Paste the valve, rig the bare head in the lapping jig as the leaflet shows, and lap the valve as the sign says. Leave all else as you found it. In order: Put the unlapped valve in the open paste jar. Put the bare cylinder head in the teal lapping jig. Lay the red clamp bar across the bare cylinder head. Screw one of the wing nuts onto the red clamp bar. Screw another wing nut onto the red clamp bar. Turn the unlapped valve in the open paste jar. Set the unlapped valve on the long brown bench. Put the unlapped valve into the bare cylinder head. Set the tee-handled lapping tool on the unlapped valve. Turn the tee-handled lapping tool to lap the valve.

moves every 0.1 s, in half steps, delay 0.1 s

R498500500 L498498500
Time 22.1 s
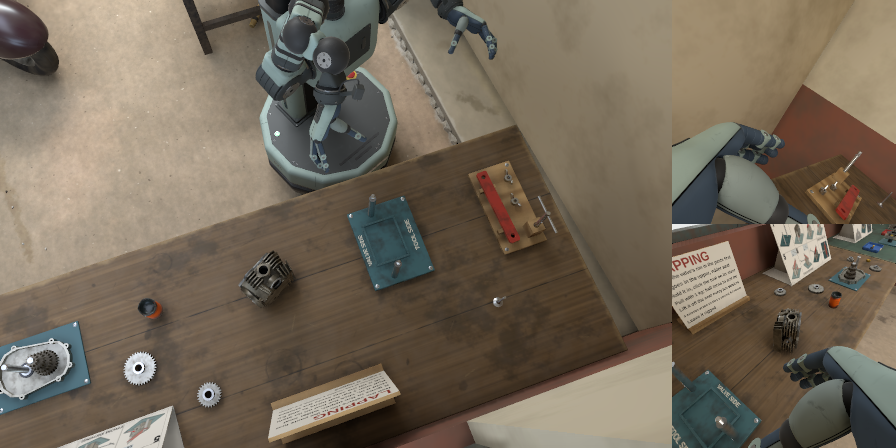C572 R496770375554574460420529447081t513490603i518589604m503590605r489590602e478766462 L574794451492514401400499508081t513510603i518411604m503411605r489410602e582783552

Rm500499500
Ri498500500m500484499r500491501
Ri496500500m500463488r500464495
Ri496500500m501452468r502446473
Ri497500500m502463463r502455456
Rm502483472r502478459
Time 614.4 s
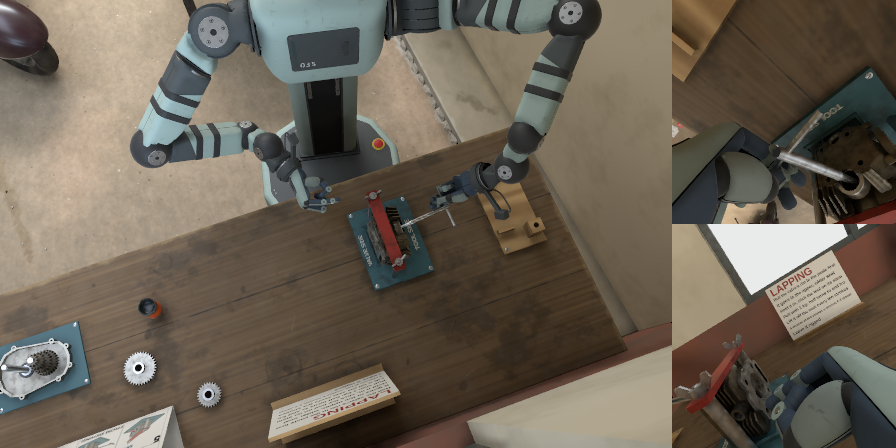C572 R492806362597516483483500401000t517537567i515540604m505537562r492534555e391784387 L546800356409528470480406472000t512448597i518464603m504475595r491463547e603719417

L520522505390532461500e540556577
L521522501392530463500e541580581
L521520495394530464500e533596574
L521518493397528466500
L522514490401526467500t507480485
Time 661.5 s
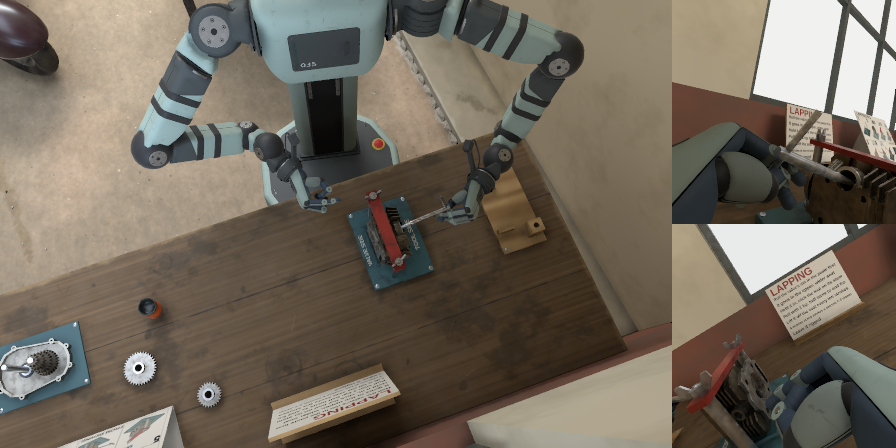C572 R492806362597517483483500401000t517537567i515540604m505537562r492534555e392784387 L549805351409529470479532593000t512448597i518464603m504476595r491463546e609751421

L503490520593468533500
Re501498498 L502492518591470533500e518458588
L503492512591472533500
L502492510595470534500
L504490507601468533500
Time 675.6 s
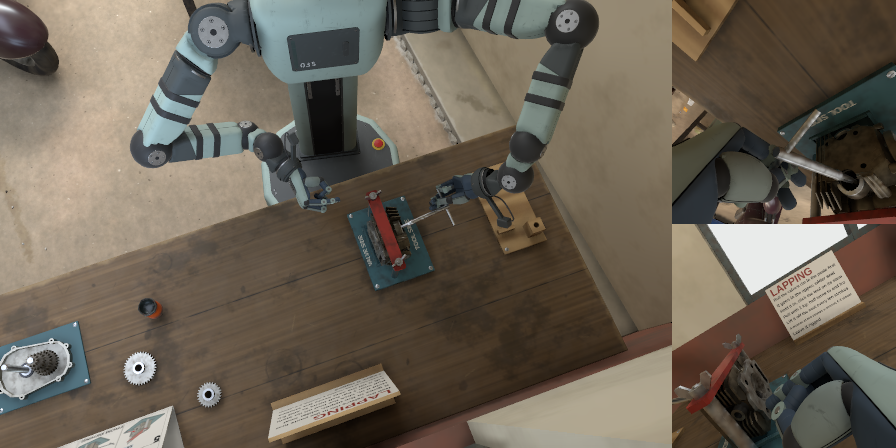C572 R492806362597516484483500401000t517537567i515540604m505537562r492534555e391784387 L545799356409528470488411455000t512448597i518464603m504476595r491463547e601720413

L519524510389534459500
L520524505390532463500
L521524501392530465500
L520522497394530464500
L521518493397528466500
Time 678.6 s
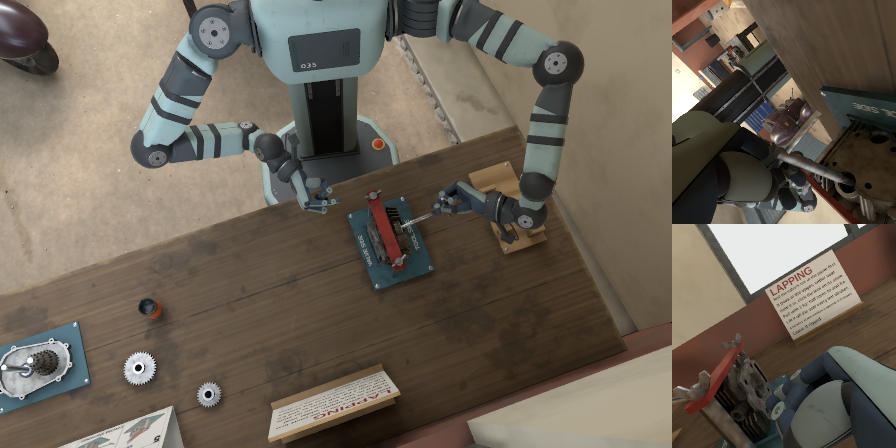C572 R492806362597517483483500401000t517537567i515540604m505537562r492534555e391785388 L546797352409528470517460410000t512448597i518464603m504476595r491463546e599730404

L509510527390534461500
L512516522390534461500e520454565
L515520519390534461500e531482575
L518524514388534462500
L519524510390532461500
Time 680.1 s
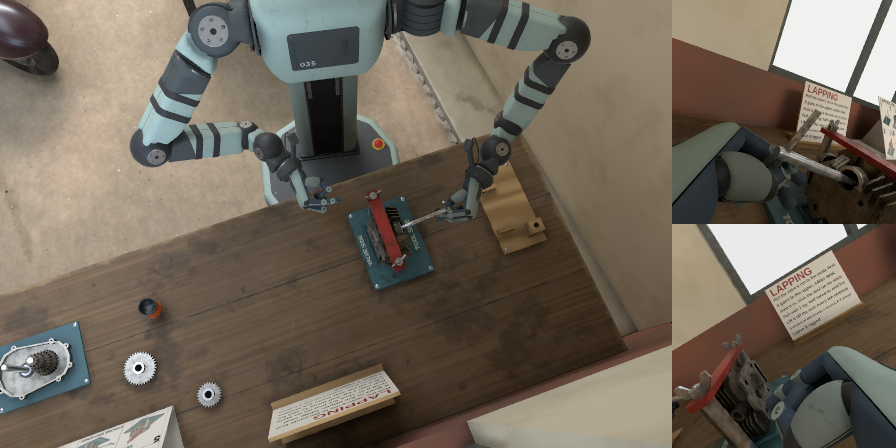C572 R492806362597517483483500401000t517537567i515540604m505537562r492534555e391784388 L549806351409530470477525594000t513448597i518464603m504476595r491463546e610748424

hold
L510494506494500501500
hold
L510496506512494505500
L508494508548482519500
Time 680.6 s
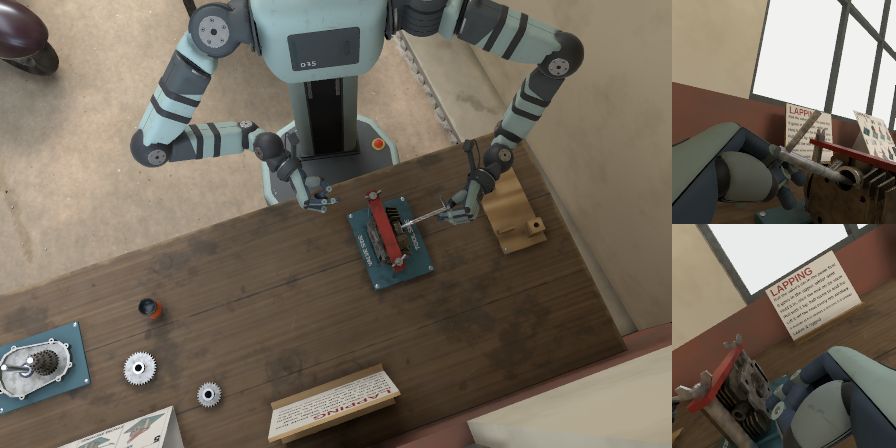C572 R492806362597517483483500401000t517537567i515540604m505537562r492534555e391784388 L549805351409529469483540590000t513448597i518464603m504476595r491463546e608753419

L506492515579474530500
Re498498499 L502490518591470533500e525448593
L504490516590470531500
L503492512593470533500
L502492510597468534500
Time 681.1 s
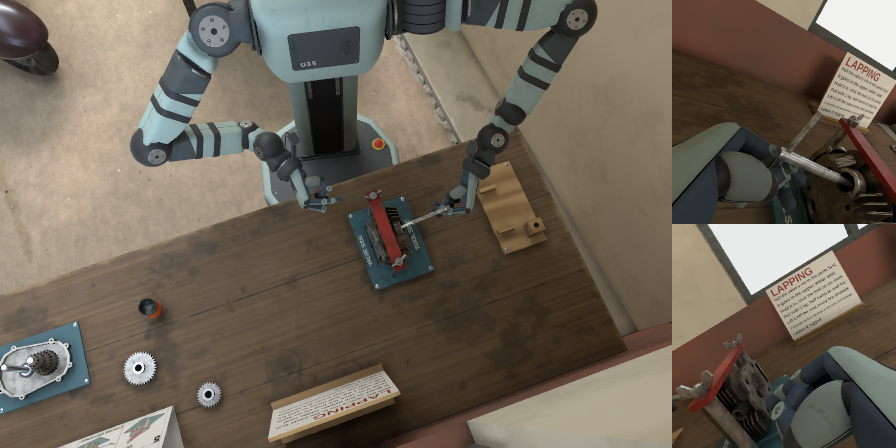C572 R492806363597517483483500401000t517537567i515540604m505537562r492534555e391784388 L548804354409529470461468586000t513448597i518464603m504476595r491463546e613742435

L504490507601468535500
L505486505603466534500
L507486502607464533500
L508486500610462535500
L510488498611462534500
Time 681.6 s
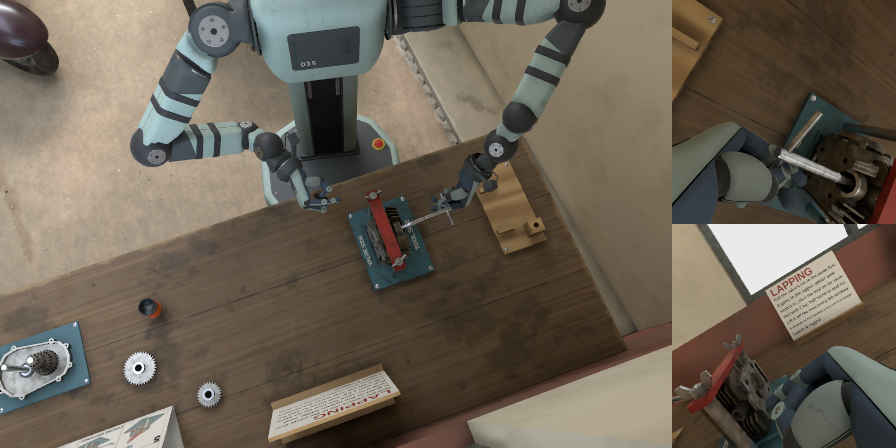C572 R492806362597517483483500401000t517537567i515540604m505537562r492534555e391784388 L547801355409529471466407513000t513448597i518464603m504476595r491463546e608724427

L511490495614462536500
L511492495614462536500
L513494493614462536500t507480484
L515496492614462536500
L515496492614462536500
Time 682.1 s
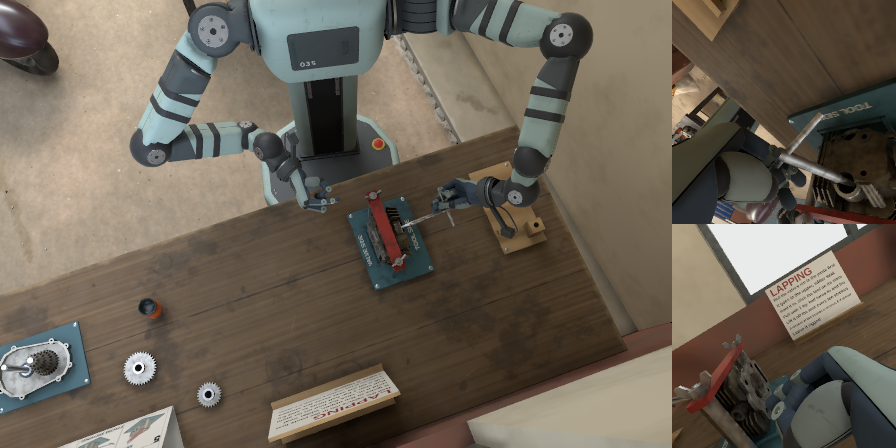C572 R492806362597517483483500401000t517537567i515540604m505537562r492534555e391784388 L546798353409529471505437422000t512448597i518465603m504476594r491463547e599723408

L512496499587470528500
L509496510509496502500
L506500523433518477500
L505504530397530466500t506481485
L509512529390534463500
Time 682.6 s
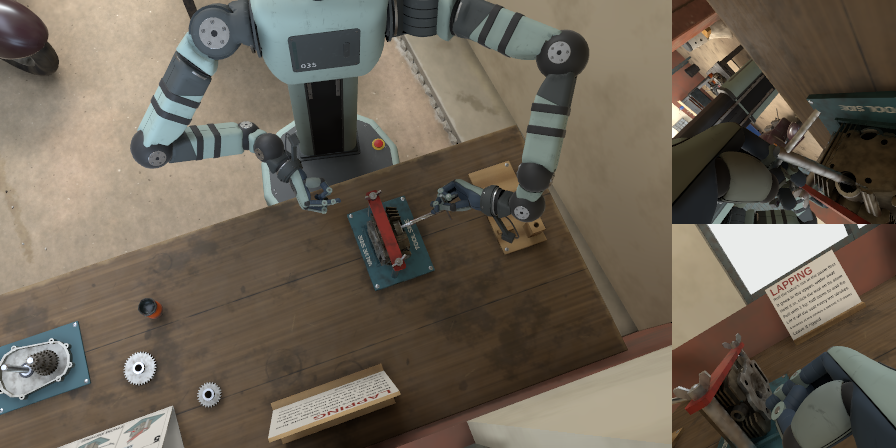C572 R492806362597517483483500401000t517537567i515540604m505537562r492534555e391785388 L546797353409528470512448415000t513448597i518464603m504476594r491463546e599729405

L514518521390534461500e523458568
L516520517390534461500e531484575
L518522514390534461500e535510576
L519524510390532461500e540536579
L519524503390532463500e542564578
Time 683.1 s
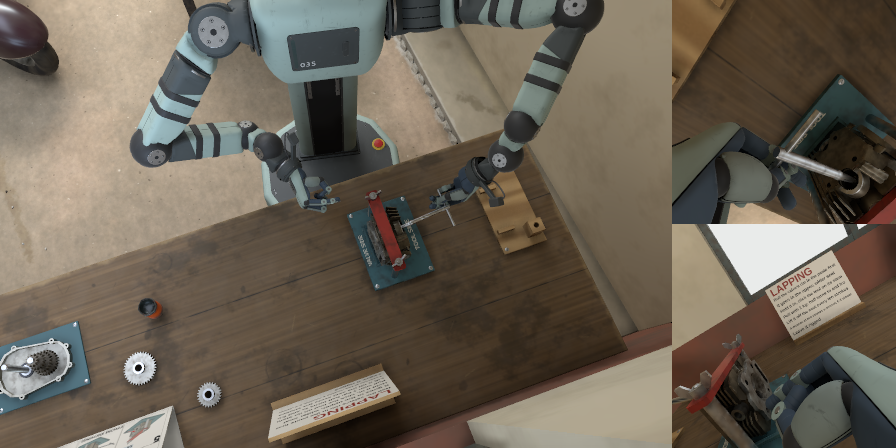C572 R492806362597516483483500401000t517537567i515540604m505537562r492534555e391785388 L546801356409528471471404499000t512448597i518465603m504476594r491463547e605720422

L520522499392530463500e538588577
L519520495397530466500e529592569
L521518493399528465500
L522514488401526467500
L521512486406524470500
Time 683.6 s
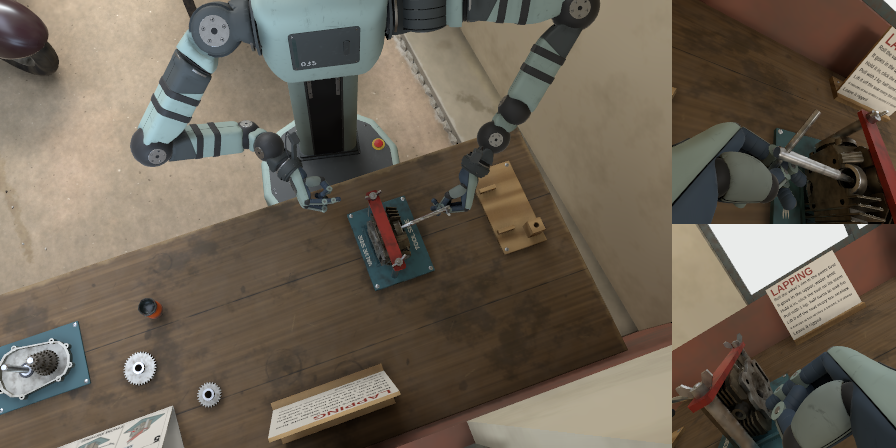C572 R492806363597517483483500401000t517537567i515540604m505537562r492534555e391784388 L548805354409529471460457581000t513448597i518464603m504476594r491463546e613739437

L519506487404526470500
L517498487395530468500
L513492495427520479500
L510490506501496504500
L506488515563476523500
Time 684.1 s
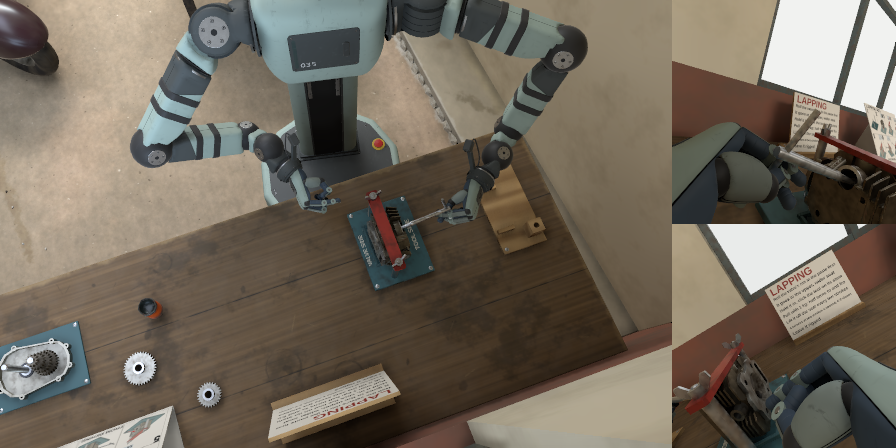C572 R492806362597517483483500401000t517537567i515540604m505537562r492534555e391784388 L549806351409530470476523594000t512448597i518464603m504476594r491463547e610749423

L503488520586470532500
L502490516589470534500e513462579
L503492512593470533500e504466550
L504490507597468534500e498446509
L504490507601466535500e486424466
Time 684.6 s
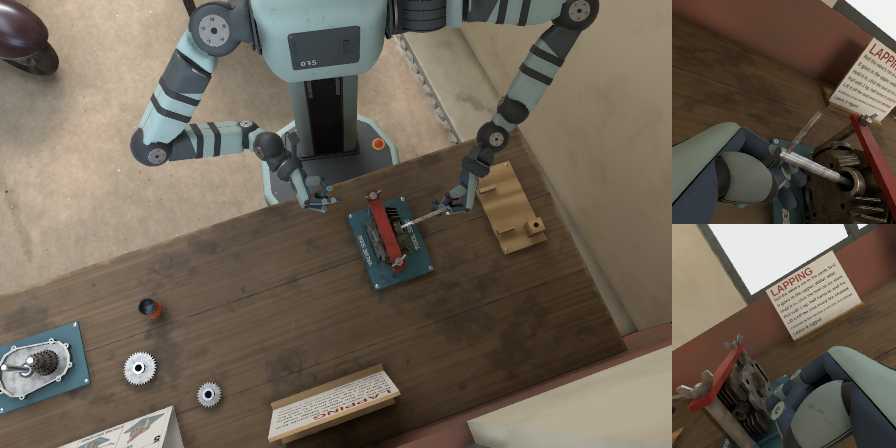C572 R492806363597517483483500401000t517537567i515540604m505537562r492534555e391784388 L548804354409529470459442571000t512448597i518464603m504476594r491463546e613737437

L505486505605466534500e473414439
L507486502607464533500
L508486500610462535500
L510488498612462536500
L511490495614462536500
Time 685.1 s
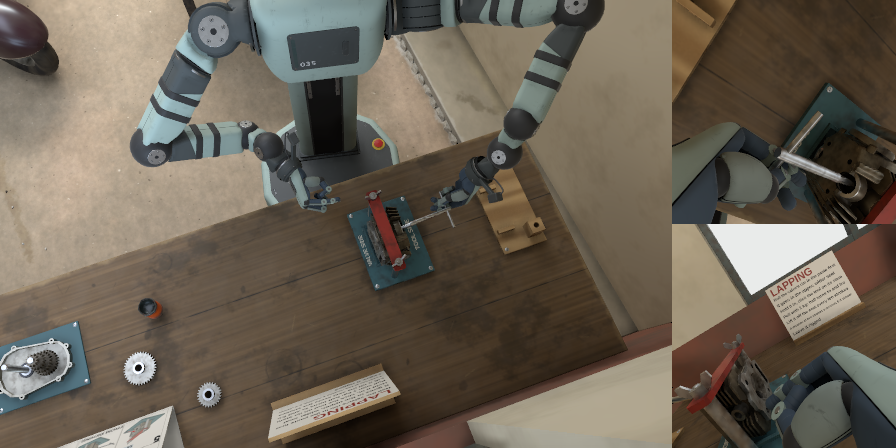C572 R492806362597516483483500401000t517537567i515540604m505537562r492534555e391784388 L547801355409529470473404491000t512448597i518465603m504476594r491463546e606721423

L513490495614462536500
L513494493614462536500
L515496492614462536500
L515496492614462536500
L512496499580472525500
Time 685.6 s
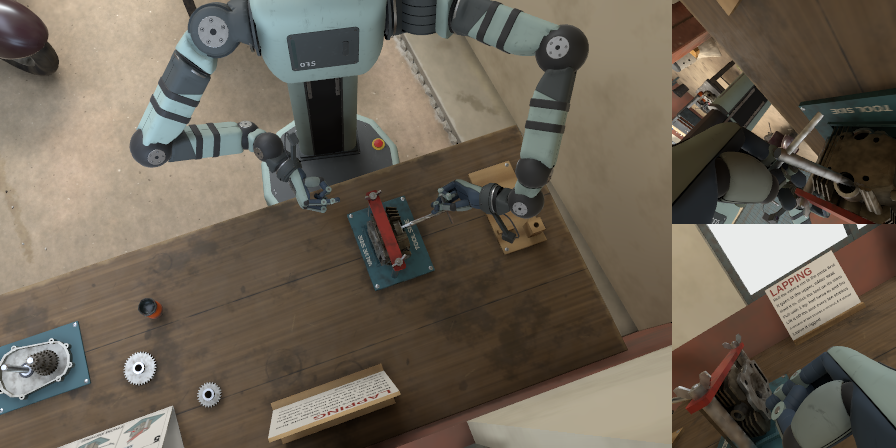C572 R492806362597517483483500401000t517537567i515540604m505537562r492534555e391784388 L546797352409529471514456411000t512448597i518465603m504476594r491463547e598727405

L507496513500498500500
L504500524428520477500
L505506530396532464500
L509512527390534461500
L514518521390534461500e523460568
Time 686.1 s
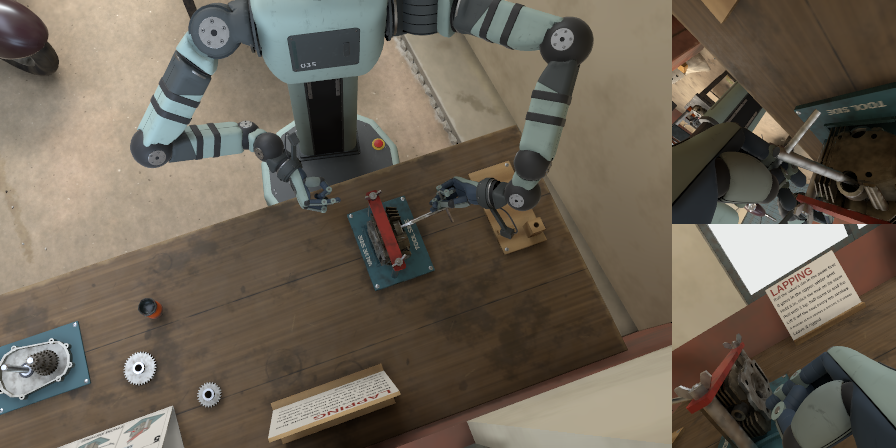C572 R492806362597517483483500401000t517537567i515540604m505537562r492534555e391785388 L545798354409529470502431428000t512448597i518465603m504476594r491463547e600725408

L516520517390534461500e531488575
L517522512390534461500e538514577
L519524510388532462500
L519524503390532463500
L520522499394530464500
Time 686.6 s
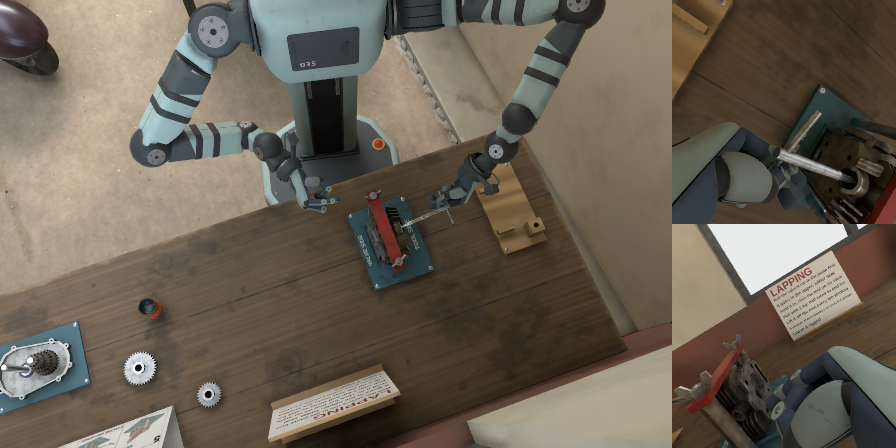C572 R492806362597516483483500401000t517537567i515540604m505537562r492534555e391784388 L546802356409528470465409522000t512448597i518465602m504476594r491463546e608723426

L519520495397530466500
L520518491397528466500
L522514488401526467500
L522510488406524470500
L519504487404526470500
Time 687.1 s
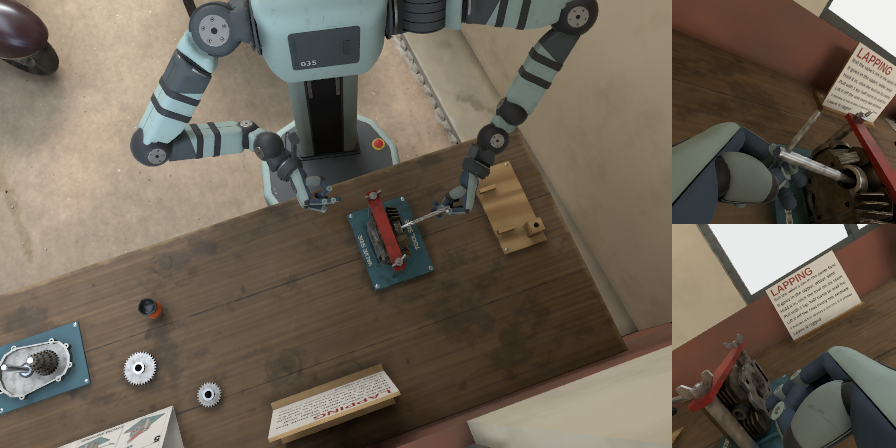C572 R492806363597517483483500401000t517537567i515540604m505537562r492534555e391784388 L549806353409529471465483592000t512448597i518465603m504476594r491463546e612743432

L517496487395530468500
L510494491411524473500
L501496498452512487500
L496498499
L490500500
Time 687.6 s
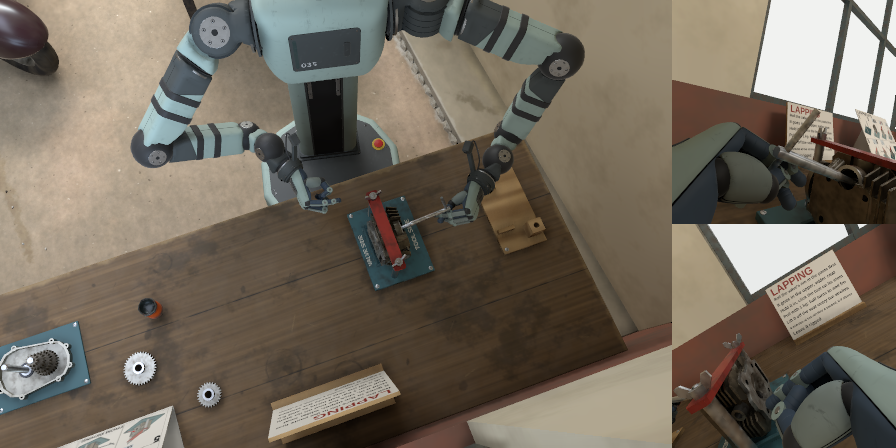C572 R493806362597517484483500401000t517537567i515540604m505537562r492534555e391784388 L549806350410529469482540590000t512448597i518465603m504476594r491463546e608753419

L487502499
hold
hold
hold
hold
L497498503
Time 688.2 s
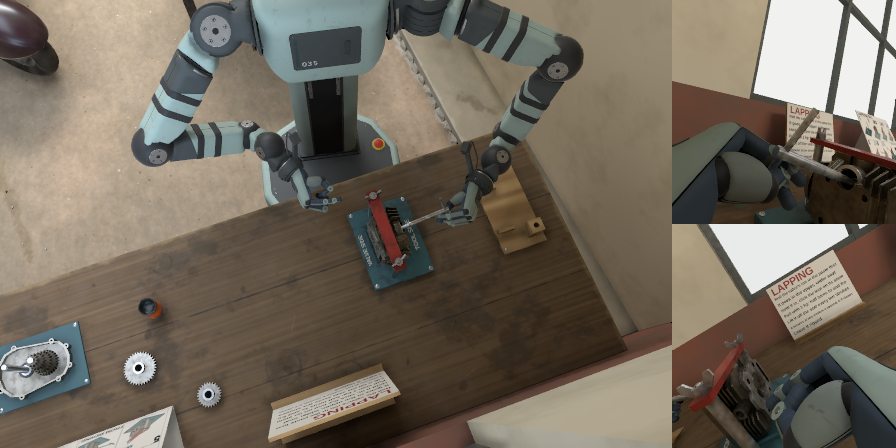C572 R493806363597517483483500401000t517537567i515540604m505537562r492534555e391784388 L549806350410529468482541589000t512448597i518465603m504476594r491464546e607754418

L501496506
L506494507
L510494508505500503500
L509492510538490513500
L501490514573478527500
Re500500500 L498490517591470533500e525444586
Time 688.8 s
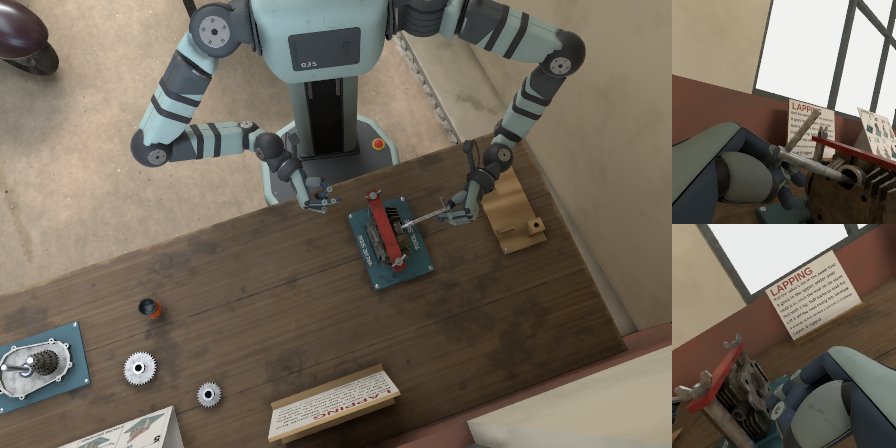C572 R492806362597517483483500401000t517537567i515540604m505537562r492534555e391784388 L549806351409530470479530593000t512448597i518465603m504476594r491463546e609750421

Re500500500 L498492517593470533500e518456582
L497492513595470534500e508460558
L498490509599468535500
L499488506604466536500
L501486506608466535500
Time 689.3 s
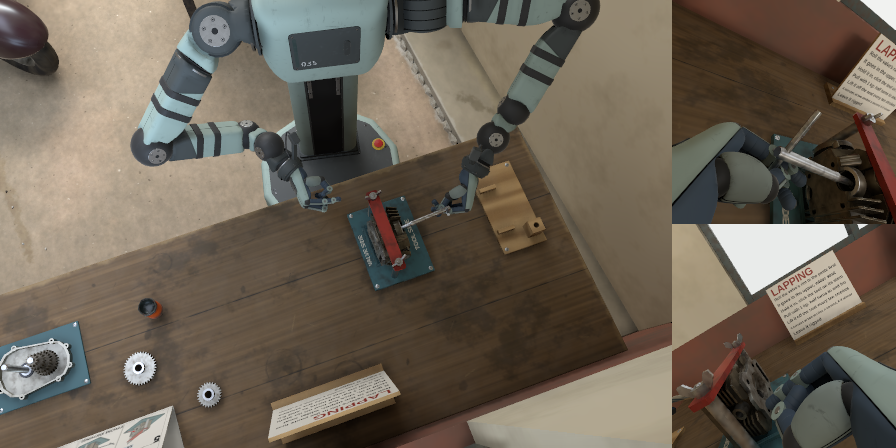C572 R493806363597517483483500401000t517537567i515540604m505537562r492534555e391785388 L548804354409528471459446574000t512448597i518465603m504476594r491463546e613738436

L503486503607464533500
L504486499610464535500
L506488499612462536500
L507490496614462536500
L509492494614462536500
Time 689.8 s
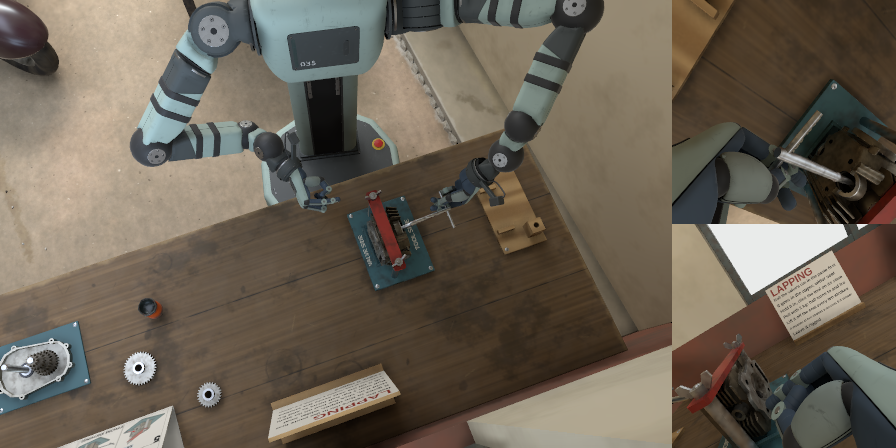C572 R492806363597517483483500401000t517537567i515540604m505537562r492534555e391785388 L546800355409528471476404484000t512448597i518465602m504476594r491463546e604720419

L510494491614462536500
L510496491614462536500
L510496491614462536500
L509496496594468530500
L506498509516492506500
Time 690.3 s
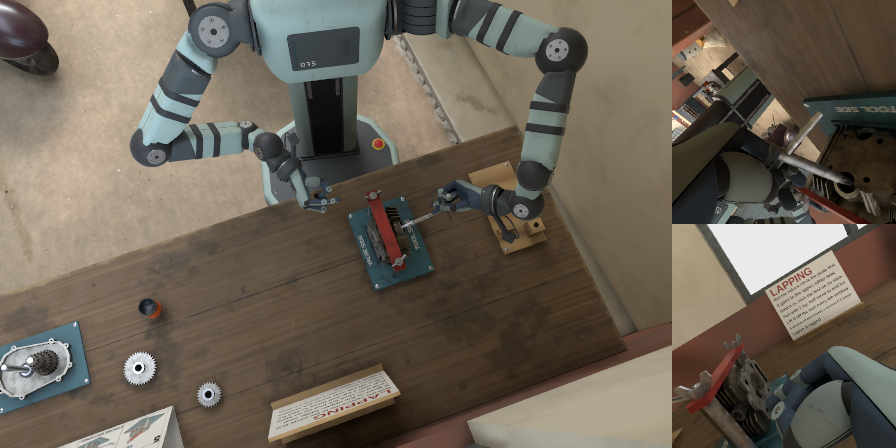C572 R492806362597517483483500401000t517537567i515540604m505537562r492534555e391785388 L546797352409529470518462409000t512448597i518465602m504476594r491463546e598731403

L501500522437516480500
L501506529397530466500
L504512526390534461500
L509518520390534461500e520452563
L512520516390534461500e527480569
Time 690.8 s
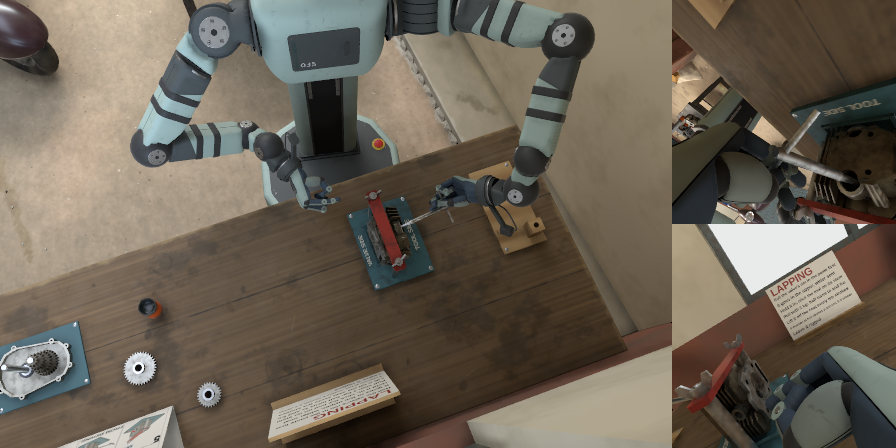C572 R492806363597517483483500401000t517537567i515540604m505537562r492534555e391785388 L545798355409527470500426432000t512448597i518465602m504476594r491463546e600722410

L514524513390532461500e535506574
L515524509390532461500e537530573
L517524502390532463500e538560571
L518524498392532463500e539584573
L517522494394530464500e530596565
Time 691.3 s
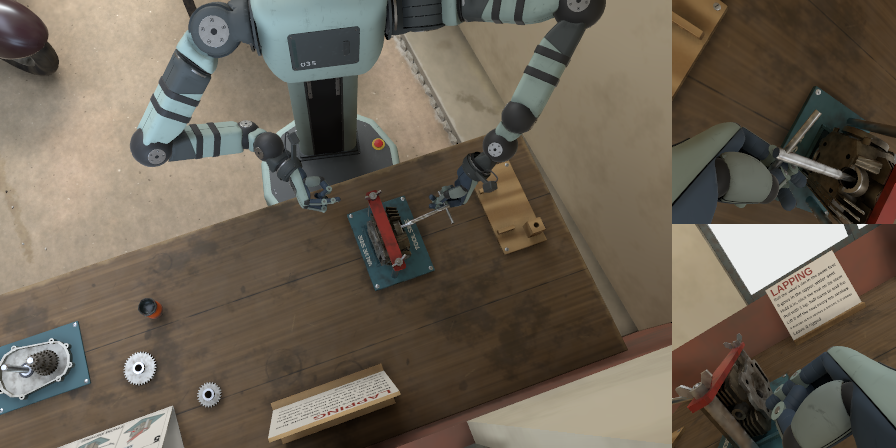C572 R492806363597517484483500401000t517537567i515540604m505537562r492534555e391785388 L547803356408528471463415537000t512448597i518465602m504476594r491463546e611729432

L517520492397528466500
L517516487402526469500
L519512485404526468500
L517506485402526469500
L513498486395530468500
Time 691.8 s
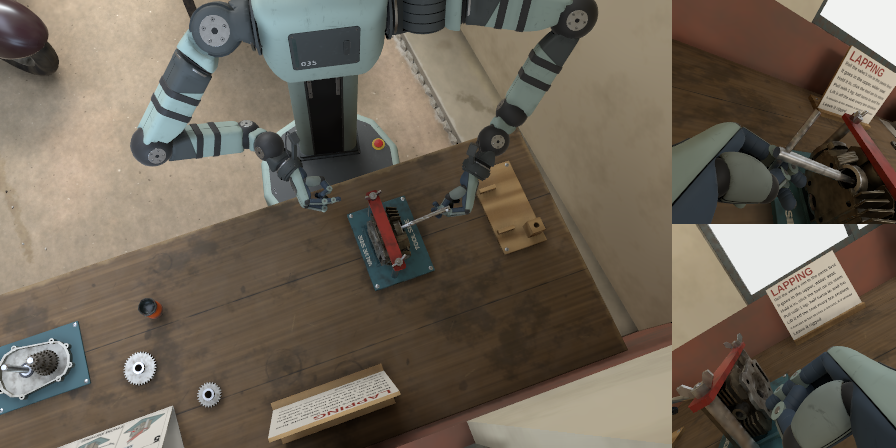C572 R492806363597517483483500401000t517537567i515540604m505537562r492534555e391785388 L549806353409529471465480592000t512448597i518465602m504476594r491463546e612742432

L509492496427520479500
L506490507501498504500
L501490514564478525500
L498490519589470534500
L500490516593468533500
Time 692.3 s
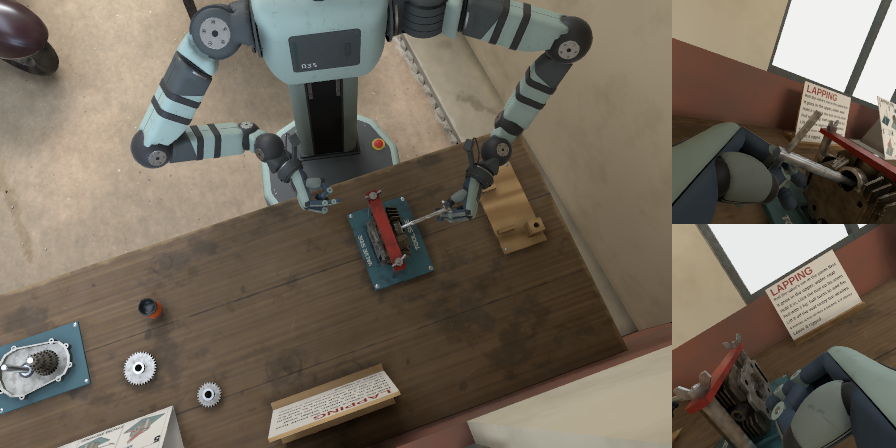C572 R492806362597517483483500401000t517537567i515540604m505537562r492534555e391785388 L549805352409530471471507596000t512448597i518465602m504476594r491463546e611746427

L499490511597468534500e505460544
L500490508601468535500
L501488506604466536500
L503488503605464534500
L502486501610464535500
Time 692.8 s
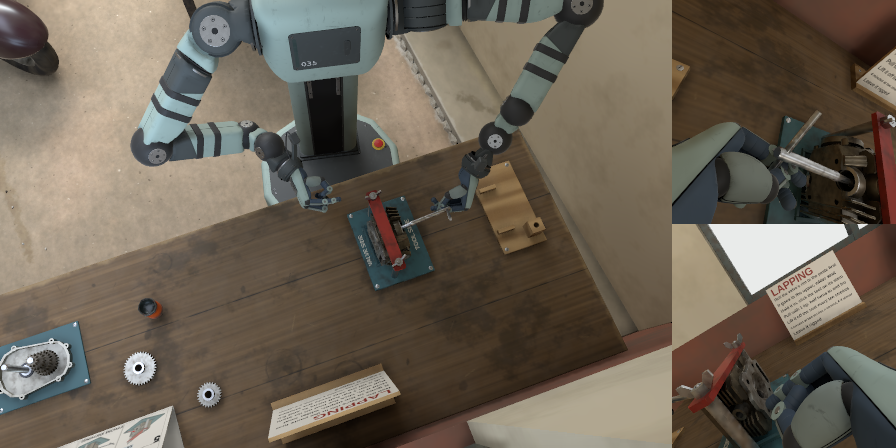C572 R493806363597517483483500401000t517537567i515540604m505537562r492534555e391784388 L547803355408528471460426554000t512448597i518465603m504476594r491463546e611732433

L504486499611462534500
L505488497612462536500
L507490494612462536500
L509494494614462536500
L510496491614462536500
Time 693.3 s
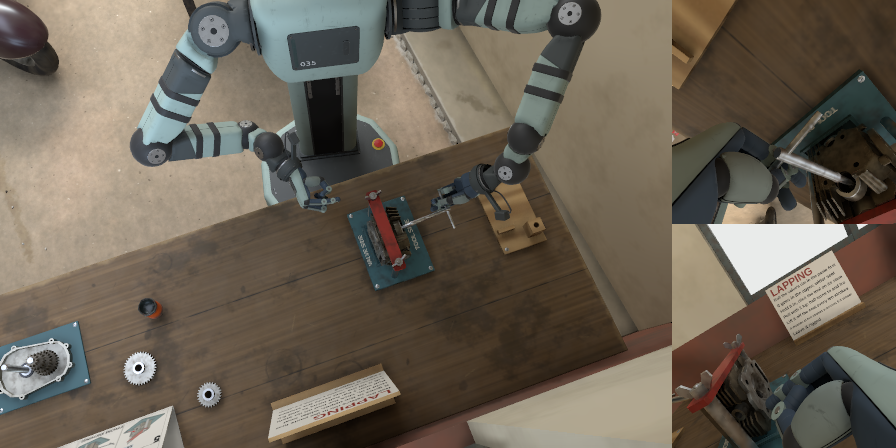C572 R492806363597517483483500401000t517537567i515540604m505537562r492534555e391784388 L546799354409528470487411457000t512448597i518465602m504476594r491463546e602720414

L510496491614462536500
L510496491614462536500
L509498496590470529500
L509500502547482517500
L508500506516494504500
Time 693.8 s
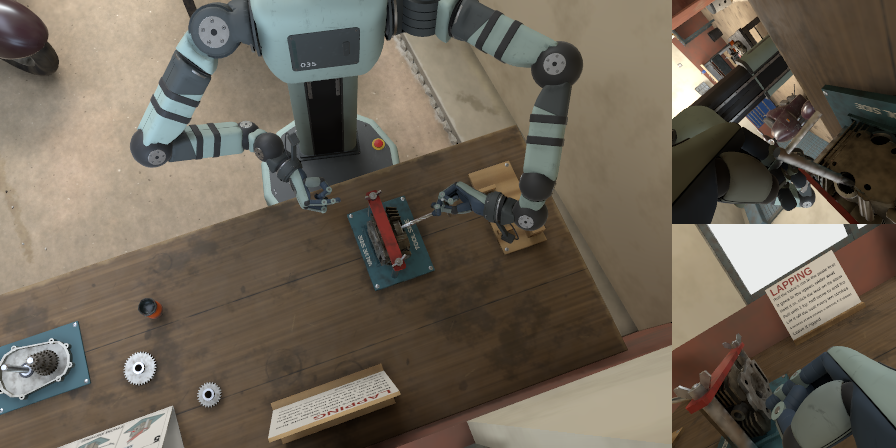C572 R492806362597517483483500401000t517537567i515540604m505537562r492534555e391785388 L546797351409528470526484405000t512448597i518465602m504476594r491463546e598737402

hold
hold
L505500513457512484500
L503500522412524470500
L503504528390532463500
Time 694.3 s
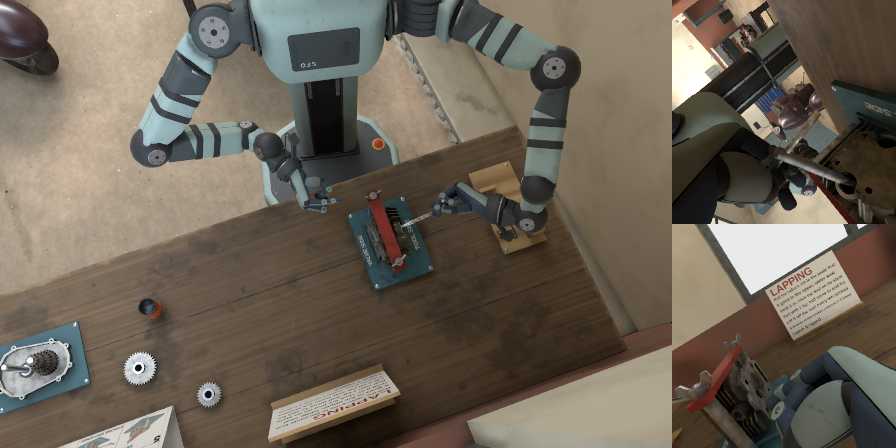C572 R492806362597517483483500401000t517537567i515540604m505537562r492534555e391785388 L546797352409528470525481405000t512448597i518465602m504476594r491463546e599736403

L507512527390534461500
L510516522390534461500e518450564
L513520517390534461500e527478569
L515524513390534461500e532502570
L516524508389534459500e536530571
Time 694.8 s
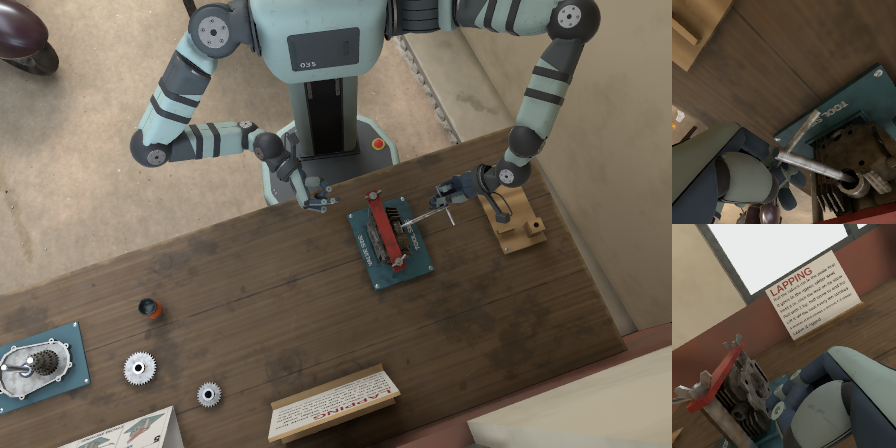C572 R492806362597516484483500401000t517537567i515540604m505537562r492534555e391785388 L545799356409527470484408465000t512448597i518465602m504476594r491463547e603720417

L517524504390532461500
L516524500392530465500
L517522496395530466500
L518520491397528466500
L519516487401526467500
